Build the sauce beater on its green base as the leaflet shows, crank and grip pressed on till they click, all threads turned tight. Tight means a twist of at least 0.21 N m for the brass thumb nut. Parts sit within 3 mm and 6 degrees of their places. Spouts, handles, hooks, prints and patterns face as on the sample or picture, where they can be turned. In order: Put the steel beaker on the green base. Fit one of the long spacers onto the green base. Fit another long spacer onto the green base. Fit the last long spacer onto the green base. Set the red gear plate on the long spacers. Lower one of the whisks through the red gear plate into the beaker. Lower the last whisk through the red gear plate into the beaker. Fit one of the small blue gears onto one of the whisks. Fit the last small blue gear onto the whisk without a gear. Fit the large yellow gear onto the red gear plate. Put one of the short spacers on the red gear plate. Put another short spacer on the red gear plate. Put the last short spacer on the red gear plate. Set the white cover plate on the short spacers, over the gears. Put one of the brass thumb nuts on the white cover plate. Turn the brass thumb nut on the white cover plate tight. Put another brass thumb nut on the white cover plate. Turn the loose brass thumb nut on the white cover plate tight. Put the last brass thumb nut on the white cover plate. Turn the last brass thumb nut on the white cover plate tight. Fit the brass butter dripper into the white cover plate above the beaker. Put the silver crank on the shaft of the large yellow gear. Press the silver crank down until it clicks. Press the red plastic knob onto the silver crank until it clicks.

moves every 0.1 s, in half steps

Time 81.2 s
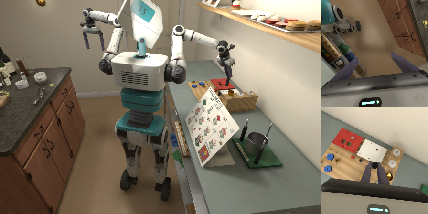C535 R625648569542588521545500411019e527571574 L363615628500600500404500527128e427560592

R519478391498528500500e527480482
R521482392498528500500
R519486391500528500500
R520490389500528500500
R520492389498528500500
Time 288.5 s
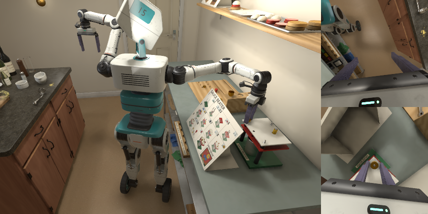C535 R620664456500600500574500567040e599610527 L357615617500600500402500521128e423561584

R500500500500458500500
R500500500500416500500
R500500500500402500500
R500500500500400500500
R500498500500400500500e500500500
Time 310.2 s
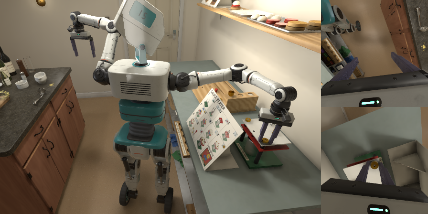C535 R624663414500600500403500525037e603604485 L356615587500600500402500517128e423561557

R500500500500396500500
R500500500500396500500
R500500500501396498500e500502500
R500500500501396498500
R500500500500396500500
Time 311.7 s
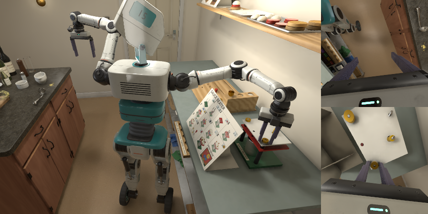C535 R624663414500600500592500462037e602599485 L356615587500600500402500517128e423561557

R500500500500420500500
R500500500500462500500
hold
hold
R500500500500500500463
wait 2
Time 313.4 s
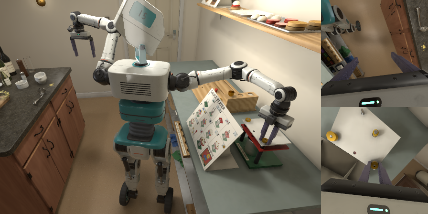C535 R624663414500600500546500411027e602600485 L356615587500600500402500517128e423561557

R500500500500608500500
R500500500500608500500
R500500500500608500500
R500500500500608500500
R500500500500608500500
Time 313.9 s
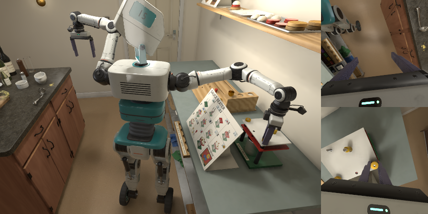C535 R624663414500600500447500415027e603602486 L356615587500600500402500517128e423561557

R500500500500608500500
R500500500500608500500
R500500500500610500500
R500500500500610500500
R500500500502608501500
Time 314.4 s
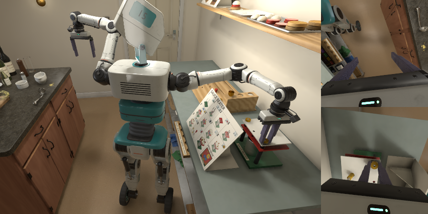C535 R624663414500600500400500503027e603603486 L356615587500600500402500517128e423561557

R500500500502608501500
R500500500500608500500
R500500500500608500500
R500500500500608500500
R500500500500608500500
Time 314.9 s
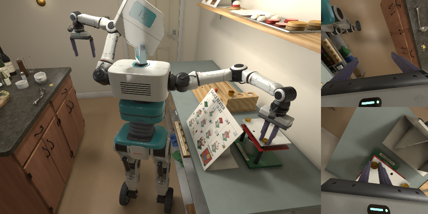C535 R624664414500600500451500587027e603604486 L356615587500600500402500517128e423561557

R500500500500608500500
R500500500500608500500
R500500500502608501500
R500500500502608501500
R500500500500604500500
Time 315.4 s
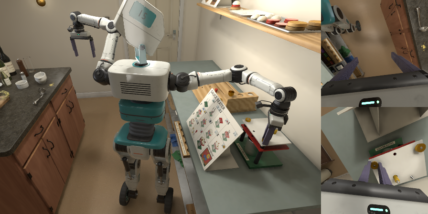C535 R624664414500600500550500586027e603605485 L356615587500600500402500517128e423561557

R500500500500584500500
R500500500500558500500
R500500500500530500500
hold
hold
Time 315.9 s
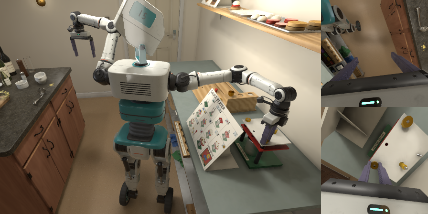C535 R624664414500600500584500554027e603606485 L356615587500600500402500517128e423561557

R500500500500500500510
hold
hold
hold
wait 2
R500500500500492500500
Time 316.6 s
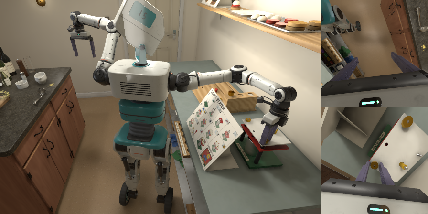C535 R624664414500600500583500555037e603606485 L356615587500600500402500517128e423561557

R500500500500456500500
R500500500500418500500
R500500500500400500500
R500500500500396500500
R500498500500396500500
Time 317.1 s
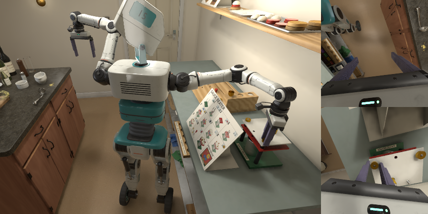C535 R624664414500600500517500599037e603605485 L356615587500600500402500517128e423561557

R500498500500396500500
R500500500500396500500
R500502500500396500500
R500500500500396500500
R500500500500396500500
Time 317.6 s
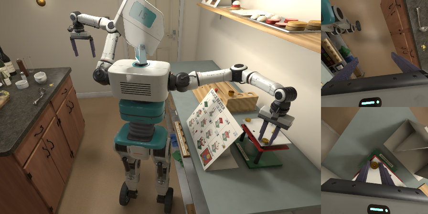C535 R624664414500600500426500568037e603604485 L356615587500600500402500517128e423561557

R500500500500396500500
R500500500500396500500
R500500500501396498500e500500500
R500500500501396498500
R500500500500396500500
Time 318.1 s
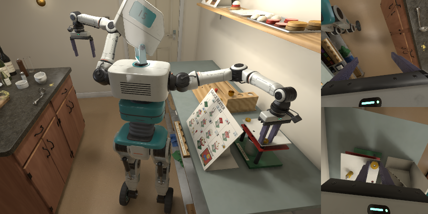C535 R624664414500600500403500474037e603603485 L356615587500600500402500517128e423561557

R500500500500396500500
R500500500500396500500
R500500500500398500500
R500500500501398498500
R500500500501396498500
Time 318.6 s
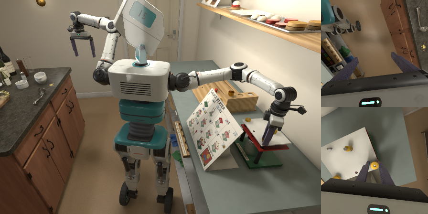C535 R624664414500600500468500405037e603602485 L356615587500600500402500517128e423561557

R500500500500396500500
R500500500500396500500
R500500500500396500500e500500500
R500500500500396500500
R500500500500396500500
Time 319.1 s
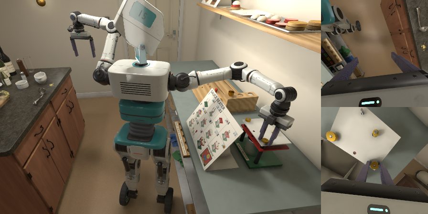C535 R624664414500600500563500422037e602601485 L356615587500600500402500517128e423561557

R500500500501396498500
R500500500500396500500
R500500500500404500500
R500500500500440500500
hold
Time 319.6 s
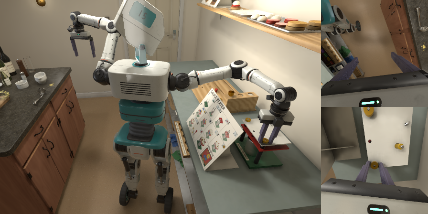C535 R624664414500600500599500487037e602599485 L356615587500600500402500517128e423561557

hold
R500500500500500500500
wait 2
R500500500500500500463
hold
R500498500
hold
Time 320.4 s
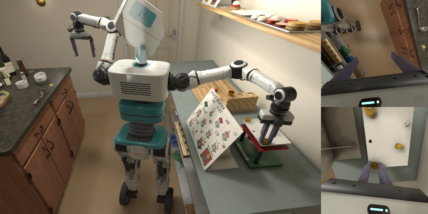C535 R624664414500600500599500488027e602599485 L356615587500600500402500517128e423561557

hold
hold
R500500500500508500500
R500500500500546500500
R500500500500588500500
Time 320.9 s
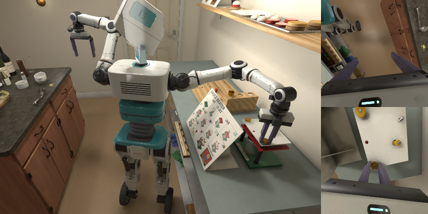C535 R624664414500600500593500464027e602599485 L356615587500600500402500517128e423561557

R500500500500606500500
R500500500500608500500
R500500500500608500500
R500500500500608500500
R500500500500608500500
